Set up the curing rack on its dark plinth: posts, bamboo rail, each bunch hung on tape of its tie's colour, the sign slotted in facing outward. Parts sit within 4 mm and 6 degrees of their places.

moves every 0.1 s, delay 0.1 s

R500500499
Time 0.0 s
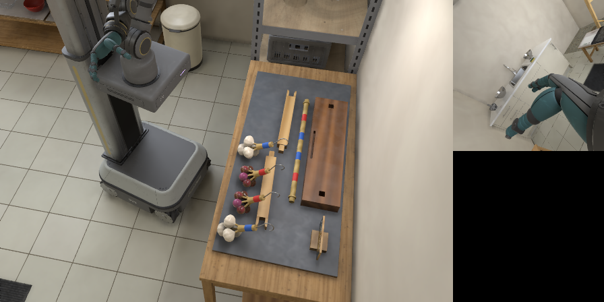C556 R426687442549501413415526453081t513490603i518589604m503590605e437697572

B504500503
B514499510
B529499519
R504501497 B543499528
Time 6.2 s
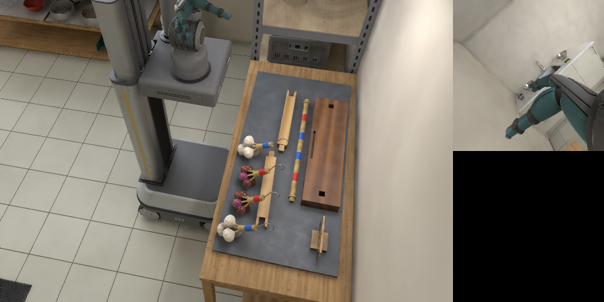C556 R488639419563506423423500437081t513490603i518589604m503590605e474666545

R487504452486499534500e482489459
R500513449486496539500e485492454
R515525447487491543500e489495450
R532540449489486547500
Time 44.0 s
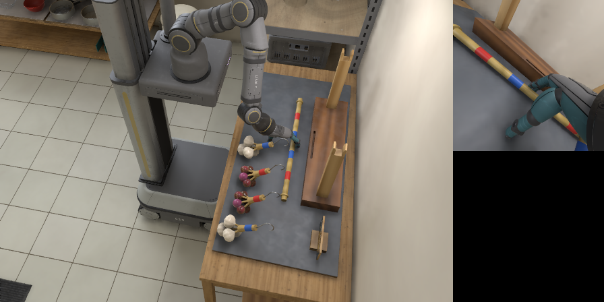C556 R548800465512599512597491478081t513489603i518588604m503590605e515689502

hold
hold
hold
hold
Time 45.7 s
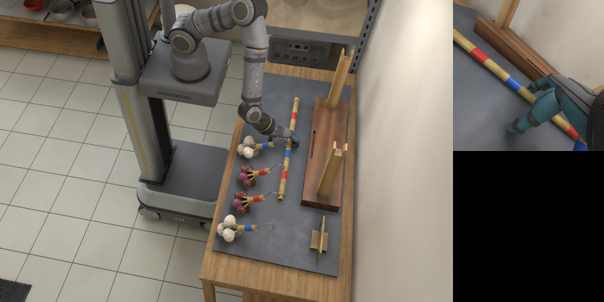C556 R548800465510599512597493478078t513495604i517585606m503586605e515689503

R514500497501500505500t500506500i500501499m500494500
R513499497501500504500t500507500m500494500
R511499497500500503500t500507500m500494500
R507499498t500507500m500495500
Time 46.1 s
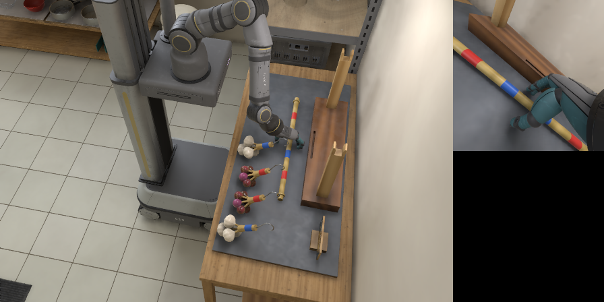C556 R553800464504599514598499478064t513503604i517579607m503579605e516690504

Rt500506500i501508498m500495500
Rt500505500m500495500
Rt500505500m500495500
Ri500503499m500495500
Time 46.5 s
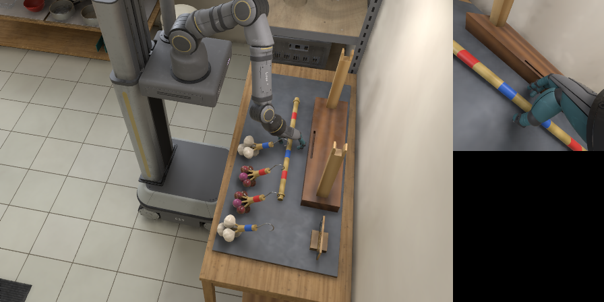C556 R555800464503599513598500479056t513510604i518584606m503573605e516690504

Rt500503500m500495500
Rt500503500m500495500
Rm500495500
Rt500503500m500495500
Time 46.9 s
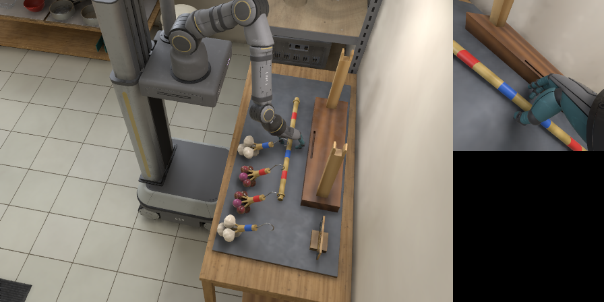C556 R555800464503599513598500479049t513514604i518587605m503566605e516690504

Rm500495500
Rt500502500m500495500
Rt500502500m500496500
Rt500502500m500496500
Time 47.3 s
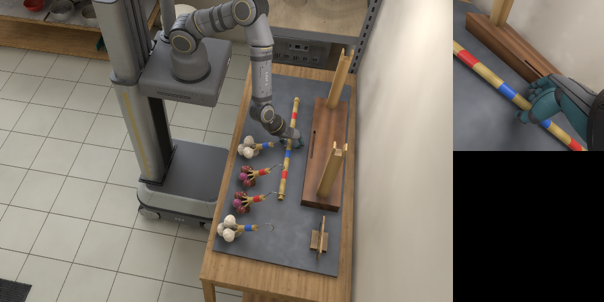C556 R555800464503599513598500479044t513517604i518587605m503560605e516690504

Rt500502500m500496500
Rt500502500m500496500
Rt500502500m500496500
Rt500502500m500495500
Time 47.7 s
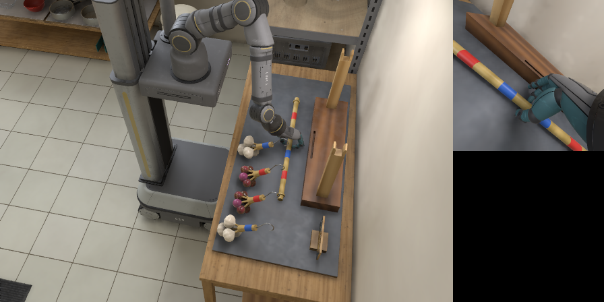C556 R555800464503599513598500479040t513519604i518587605m503555605e516690504

Rt500502500m500495500
Rt500502500m501500500
Rt500502500m500502500
Rt500502500m500502500
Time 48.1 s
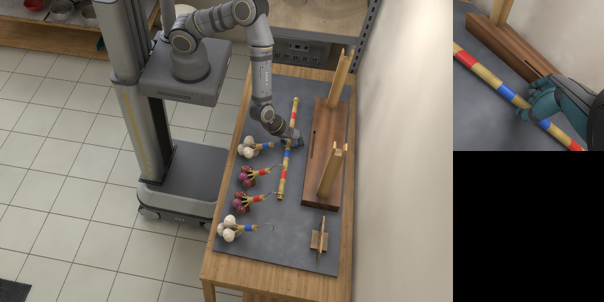C556 R555800464503599513598500479036t513521604i518587605m504552605e516690504

Rt500503500
hold
Rt500503500
Rt500503500
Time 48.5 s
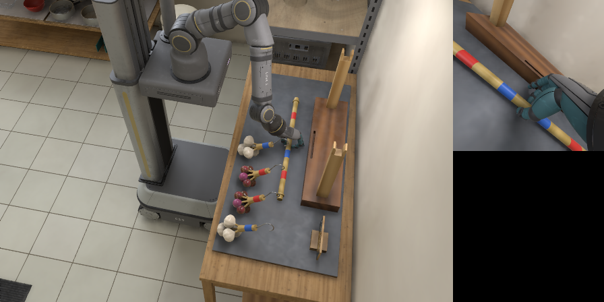C556 R555800464503599513598500479034t513523604i518587605m504554605e516690504

Rt500499500i500499500
Rt500503499i500497501m500498499
Rt500508498i500494502m500496499
Rt501512496i500493501m500496498
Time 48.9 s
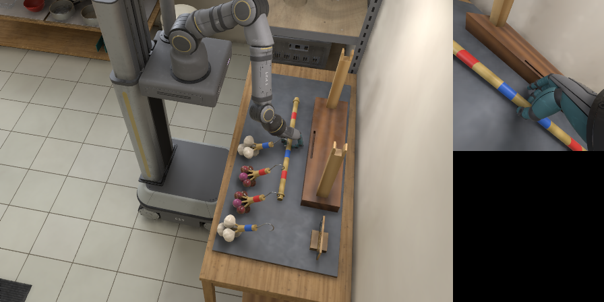C556 R555800464503599513598500479031t513524604i518584606m504553605e516690504

R500500500t501510497
Ri500496501m500494498
Rt500506498m500492497
R500500500
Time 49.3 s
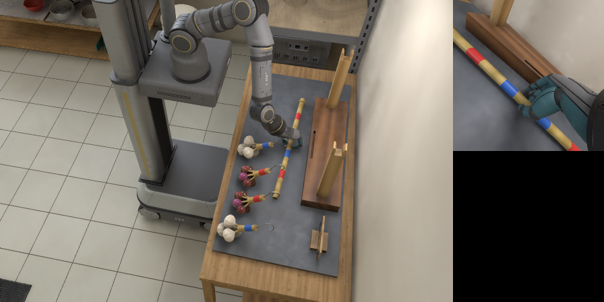C556 R555800464503599513598500479024t514529603i518578607m503554605e516690504

hold
hold
Rt500503499m501496499
Rt500501500m500501500
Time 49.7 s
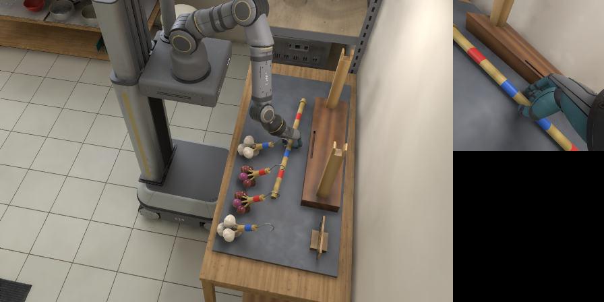C556 R555800464503599513598500479024t514528603i518576608m503553605e516690504

Rt500499500i500501500
Ri500499500
R500497500
R500492499i500497500
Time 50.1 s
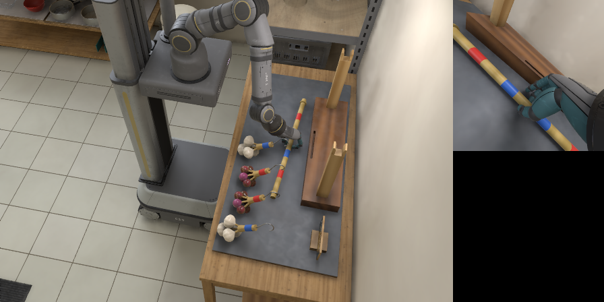C556 R555800464503599513598500479026t514527603i518576608m503555605e516690504

R500483498t500501500i500497500
R499475496i500496499
R499476496t499494501i500500499m500504500
R499484497t499489501i500503498m500510500
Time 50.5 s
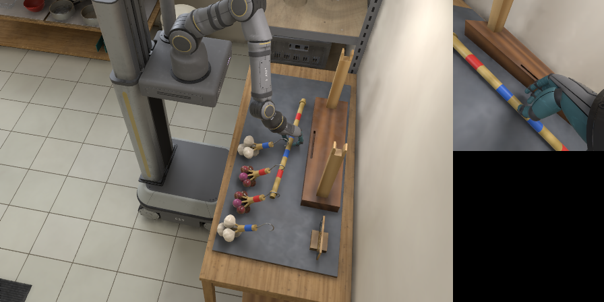C556 R554794463503599513598500479023t514527603i518571607m503555605e514687505

R500494499t499489501
Rt499492501m501506500
Ri500500499
Rt500497500i500498500
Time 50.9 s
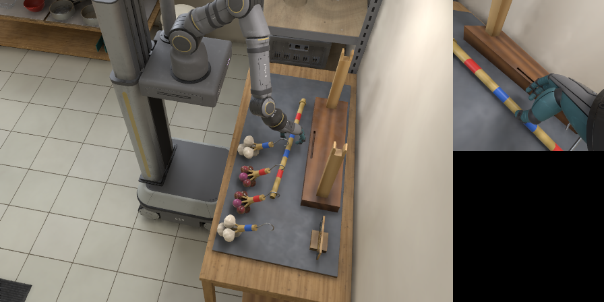C556 R554791463503599513598500479040t513517604i518575606m503564605e512684506

R501500500500501501500t500492500i500505500m500507500
R501501500499502502500t500487500i500512500m500513500
R502501500498503504500t500488500i500510500m500512500
R501502500496504505500i500504500
R502502500495505506500i500498500
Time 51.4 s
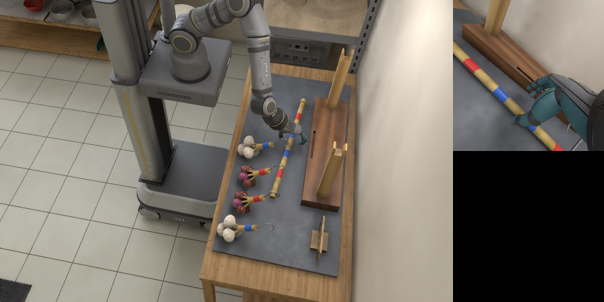C556 R554792463501599512597502477062t512505605i518584606m504575605e512684506

R502503500494506506500i500496500
R502503501495505506500t500499500i500496500
R502503500496505505500i500496500
R501502500497503503500
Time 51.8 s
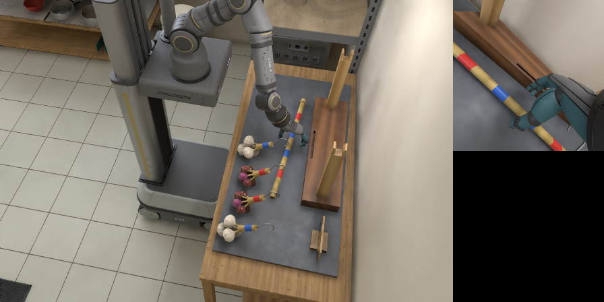C556 R555793463494600506595507470065t513502605i518580606m504577605e512684510

hold
hold
hold
R499506500t500502500m500497500
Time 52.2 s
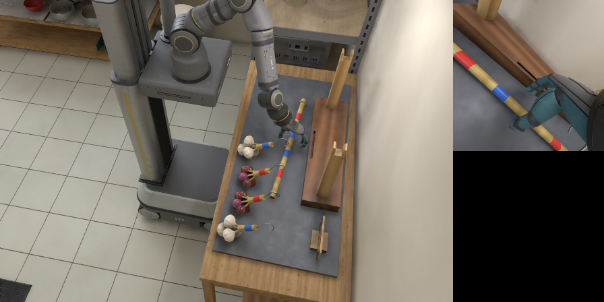C556 R555793463492600504594509468064t512501605i518578606m504577605e513684511

R498513500499501501500t500504500i500497500m500495500
R498518500m500495500
R498518500t500504500m500495500
R499512500t500504500i500497500m500495500
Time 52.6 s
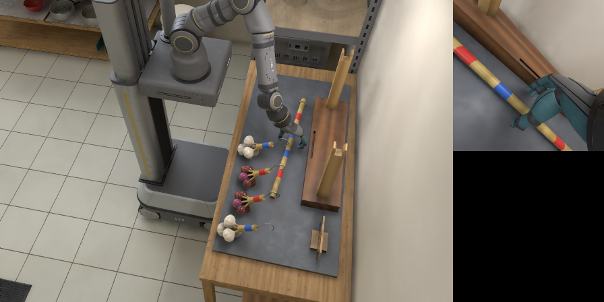C556 R555797463491600503594509467058t513504605i518576606m504573605e515686511

Rt500504500m500495500
Rt500504500i500497500m500495500
Rt500504500i500497500m500495500
Rt500504500m500495500
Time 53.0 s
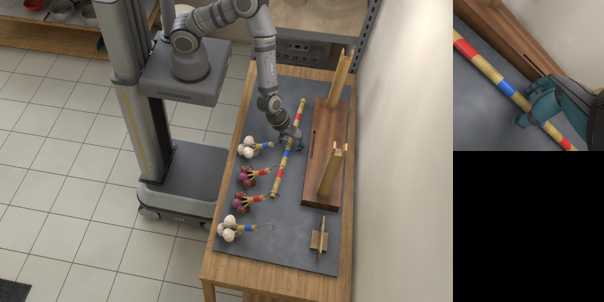C556 R554800463491600503594509467050t513508605i518573606m504568605e516688511

Rt500504500i500497500m500495500
Rt500504500i500497500m500495500
Rt500504500i500497500m500495500
Rt500504500i500496500m500495500
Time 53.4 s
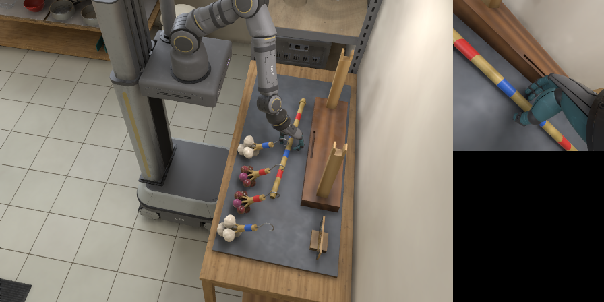C556 R554800463491600503594509467041t513512605i517570606m504561605e516688511

Rt500504500i500495500m500495500
Rt500504500i500495500m500495500
Rt500505500i500494500m500495500
Rt500505500i500493500m500495500
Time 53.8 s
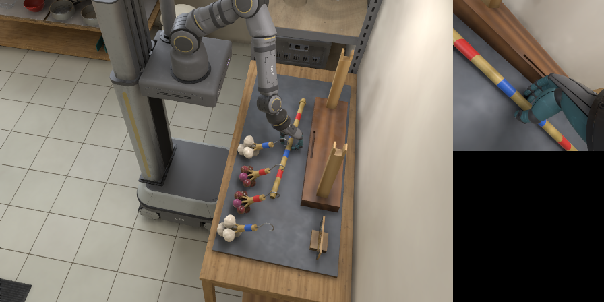C556 R554800463491600503594509467031t513517605i517565606m504555605e516688511

Rt500505500i500493500m500495500
Rt500505500i500493500m500495500
Rt500505500i500493500m500499500
Rt500500499i500493499
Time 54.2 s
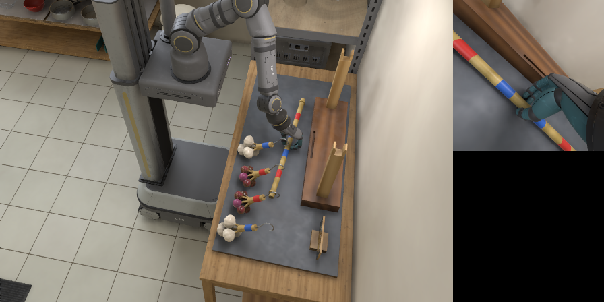C556 R554800463491600503594509467019t513522605i517556606m504551606e516688511

Ri500493499
Ri500493499
Rt500503500i500499500m500498499
Rt501509499i500498499m500497499
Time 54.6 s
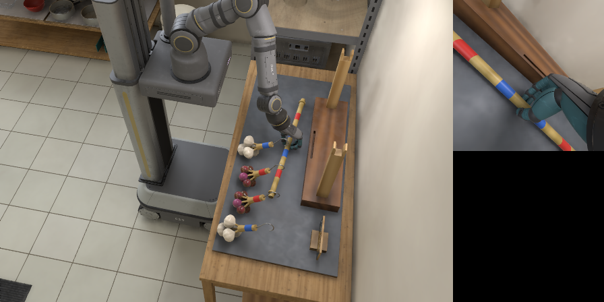C556 R554800463491600503594509467016t513521604i517549605m504551606e516688511

Rt501515497i500495498m500496498
Rt501515496i500492497m500495498
hold
R500499499t501514496i499491497m500493498
R502492499500500499500e498496504
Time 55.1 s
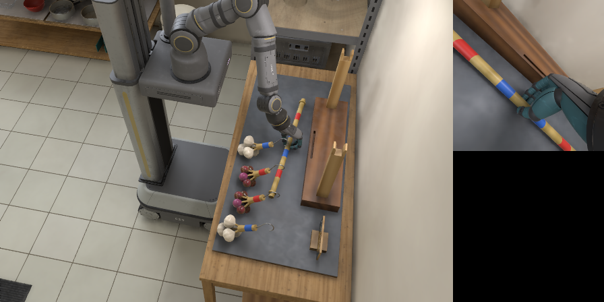C556 R554800463491600503594509467013t513524604i518550605m504550605e516688511

R505482499500499498500
R511468498499498496500
R517457496499497495500
R522449494498497492500
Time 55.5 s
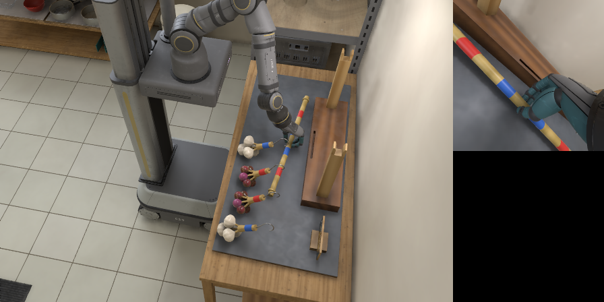C556 R555796463492600503594508467013t513524605i517549605m503549606e514685512

R524445494498496491500
R522443495497496489500
R519441496497496488500
R514440497496497488500
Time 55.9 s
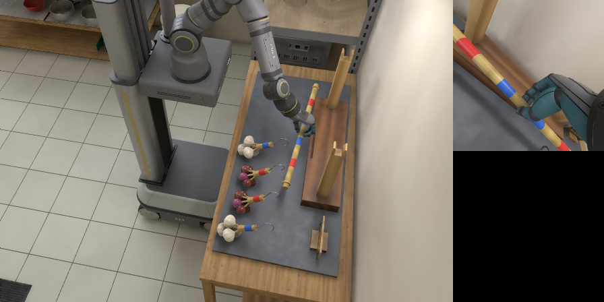C556 R564777461503600500596497472013t513524605i517549605m503549606e506677513

R510438498496498488500
R508438499496498487500
R507438499496499487500
R507438499496499487500
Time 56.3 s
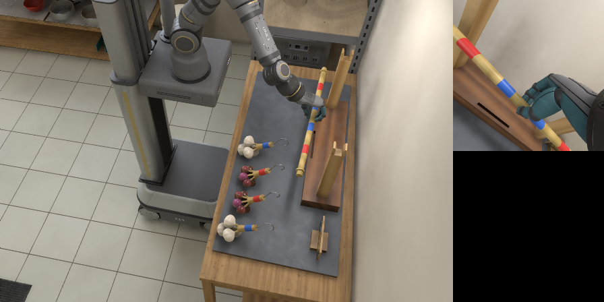C556 R568758460516599496595483475013t513524605i517549605m503549606e494669515

R507438498496499487500
R511439497496498486500
R515442496496498485500
R523452494496498484500
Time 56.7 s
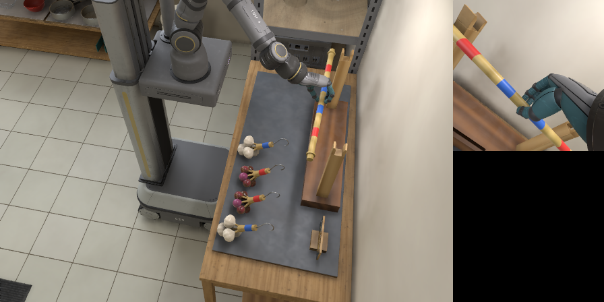C556 R571736459532595491592467478013t513524605i517549605m503549606e482665517

R529463492497499483500
R530480491498499485500
R525494492498500489500
R515502495499500493500
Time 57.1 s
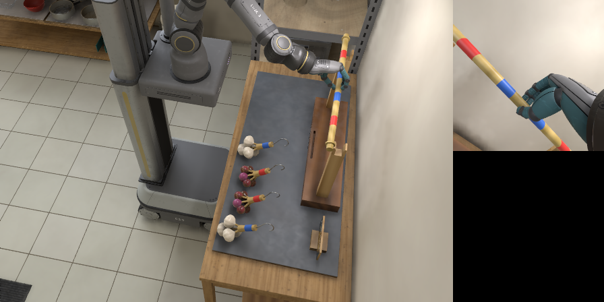C556 R581719457551585488583448481013t513524605i517549605m503549606e483665516

R507503497t499514496m500494497
R502501499
hold
hold
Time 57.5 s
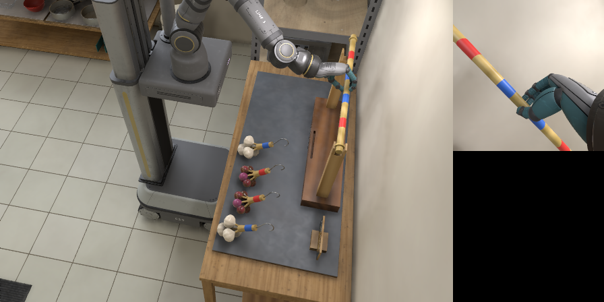C556 R585720456556582488580443482013t513524605i517549605m503549606e488666515

R500505501498499501500
R500510501496497501500e507502502
R500513501
R500513500
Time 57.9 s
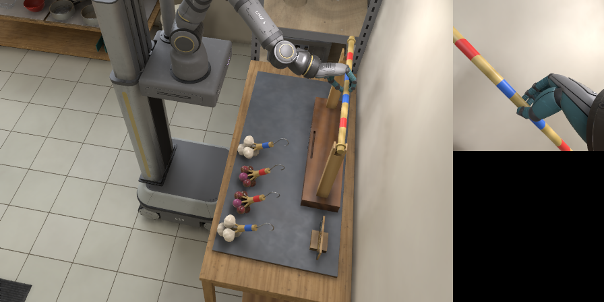C556 R585721456556582487580443484013t512524605i517549605m503549606e488666516

hold
hold
hold
R500500500
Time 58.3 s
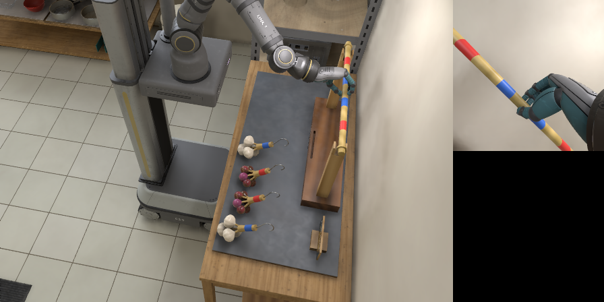C556 R585724456556582486581443486013t512524605i517549605m503549606e490667516

hold
R500501500
R500507499501500500500
R500513499502501500500
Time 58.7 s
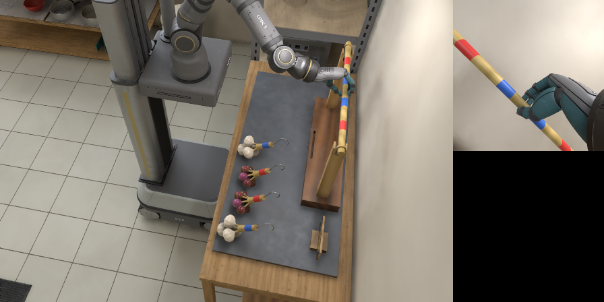C556 R585724456556582486581443486013t512524605i517549605m503549606e490667516

R500518499
R500518499t500511497i500494498m501495498
R500514499t500504499i500498499m500498499
Rt500499500i500501500m500501500
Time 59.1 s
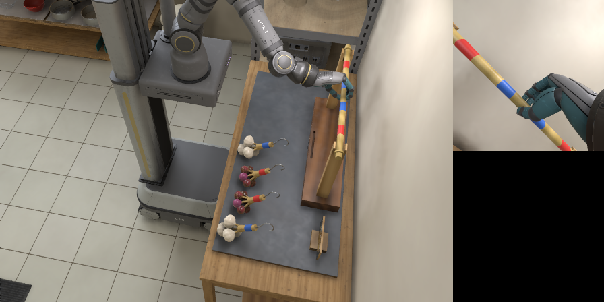C556 R585730456556582487581443484013t512524605i517549605m503549606e493668515

Rt500499500
Rt500499500i500502500m500502500
Rt500498500i500503500m500503500
Rt500495500i500507500m500507500
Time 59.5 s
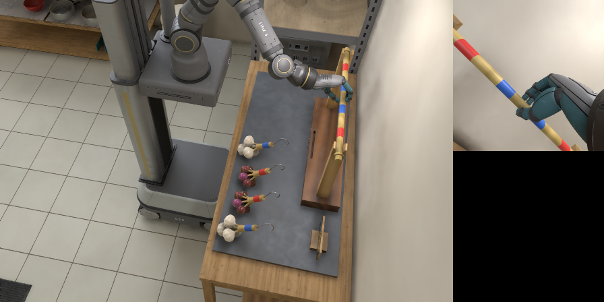C556 R585731456556582487581443484016t512522605i517551605m503551606e494669515

Rt500493500i500509500m500510500
Rt500497500m500508500
hold
Rt500501500
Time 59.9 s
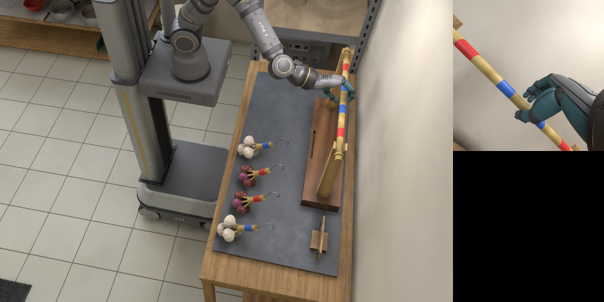C556 R585731456556582487581443484030t512516605i517559605m503560606e494669515

hold
Rt500501500
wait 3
R494492501t500496500i500504500m501503500
R487484502501501500500
R475475503504502500500
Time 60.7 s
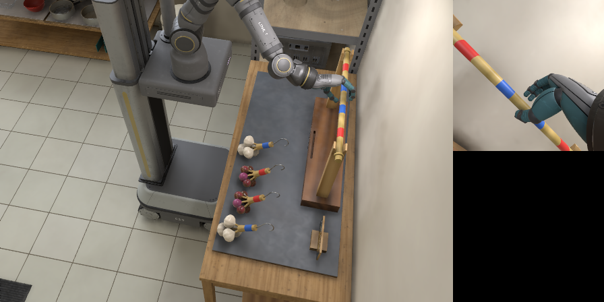C556 R584730456556582487581443484034t512516605i517562605m503563606e494669515

R466473503507505501500
R460479501511507502500
R458488498514510502500
R460501495517512502500
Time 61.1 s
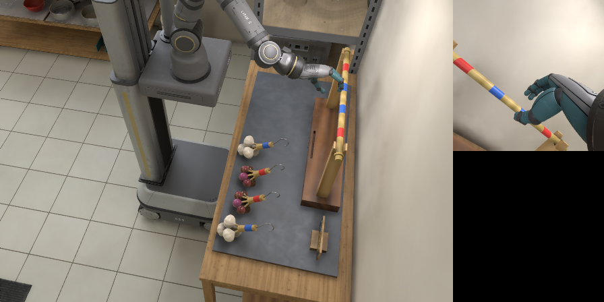C556 R572722457554584491580446474038t512514605i517564605m504564606e480664516

R464510493518513503500
R468518493519513503500
R471522492519513503500
R473525492519513503500
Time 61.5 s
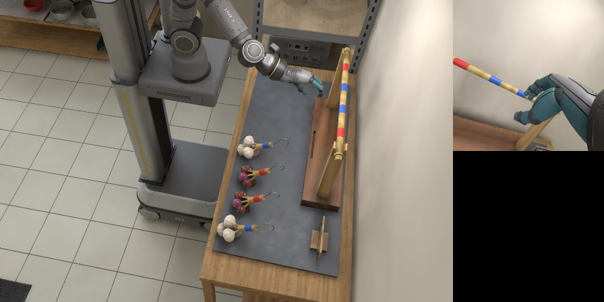C556 R561725455551586500576454454038t512514605i517564605m504564606e469662517

R474526491518513503500
R475528491518513504500
R476528491518513503500
R476529490518513503500
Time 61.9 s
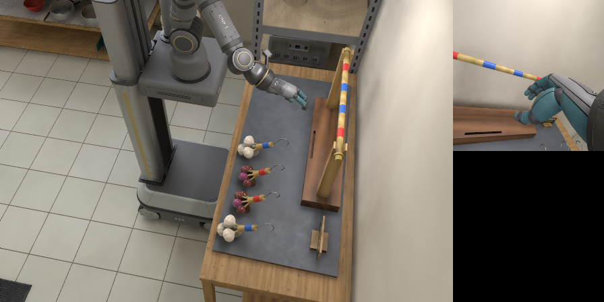C556 R550735453549586513567471432038t512514605i517564605m504564606e468662516

R476530491518513503500
R476530491518513503500
R476530491519513503500
R476530491518513503500
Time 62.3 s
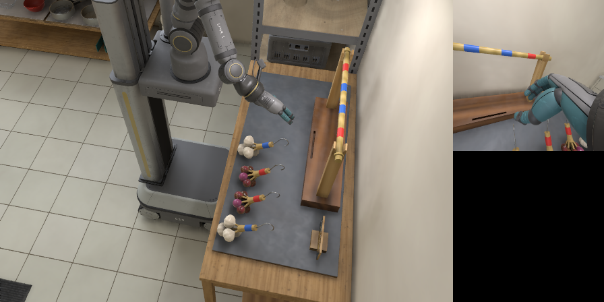C556 R542745450549584524556490418038t512514605i517564605m504564606e473663515

R476531491518513503500
R477532492518513503500
R477532493519513503500
R479533493519513503500e531514485
